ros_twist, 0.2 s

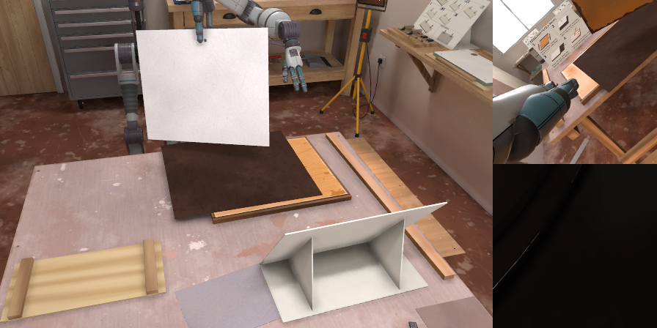R 691 204 1207, 36 -13 -92, -85 36 -38, 0, tips 22 49 152, 30 65 153, 4 62 153. L 462 644 885, 15 11 -98, -99 9 -14, 35, tips 72 -128 92, 37 -177 119, 7 -189 126. Base. Camera 2102 10 1678, -79 20 -57, 24 97 2

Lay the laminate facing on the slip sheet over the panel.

right_twist: {linear: {x: -0.020, y: 0.136, z: -0.067}, angular: {x: -0.19, y: -0.68, z: 0.66}}
right_gripper: {position: 0.000}
right_thumb: {thumb_x: -0.005, thumb_y: -0.001, thumb_z: 0.000}
right_index: {index_x: 0.000, index_y: 0.000, index_z: 0.000}
right_middle: {middle_x: 0.000, middle_y: 0.000, middle_z: 0.000}
left_twist: {linear: {x: 0.000, y: 0.000, z: 0.000}, angular: {x: 0.00, y: 0.00, z: 0.00}}
left_gripper: {position: 0.035}
left_thumb: {thumb_x: 0.000, thumb_y: 0.000, thumb_z: 0.000}
left_index: {index_x: 0.000, index_y: 0.000, index_z: 0.000}
left_middle: {middle_x: 0.000, middle_y: 0.000, middle_z: 0.000}
cmd_vel: {linear: {x: 0.000, y: 0.000}, angular: {z: 0.00}}
